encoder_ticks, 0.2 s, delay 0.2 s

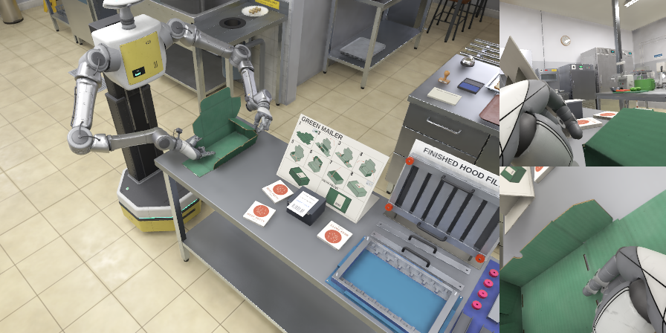R joints 39 50 -65 114 43 -28 133, 589 -27 45, -7 98 -21, 76 -9 -65, 59, tips 10 -2 134, 16 99 138, 7 47 80, -11 44 71. L joints 38 54 -60 85 19 14 75, 719 183 64, 23 -74 -63, -79 23 -56, 28, tips 14 -16 123, 18 -72 119, 7 -47 74, -11 -44 66. Torso joints 745. Base. Camera 1723 -945 1245, -50 54 -68, 73 68 -1
2488,2618,1311,3342,2540,1735,3557,59,10,-2,134,16,99,138,7,47,80,-11,44,71,2479,2657,1364,3020,2270,2207,2903,28,14,-16,123,18,-72,119,7,-47,74,-11,-44,66,745,0,0,2048

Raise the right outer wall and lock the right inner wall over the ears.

2498,2617,1286,3322,2588,1752,3542,63,10,1,134,5,116,127,7,47,80,-11,47,76,2662,2701,1115,2981,2322,2228,3075,26,14,-17,124,18,-72,118,7,-47,74,-11,-44,66,744,0,0,2048
